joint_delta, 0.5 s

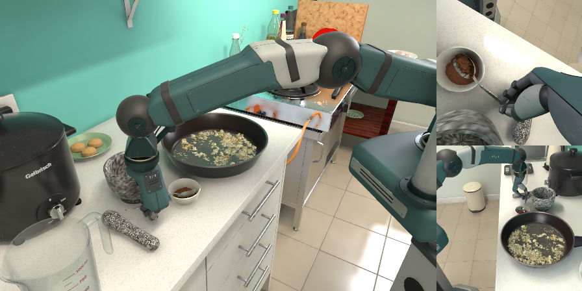R joints -86 65 44 67 -119, 148 683 42, 55 30 -78, -72 -31 -62, 0, tips 16 42 124, 25 54 125, 7 54 125. Torso joints 676. Camera -420 647 530, 83 -19 -53, -23 -97 0

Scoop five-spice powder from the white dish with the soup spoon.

R482308823250349500t503521491i497489495m499489494
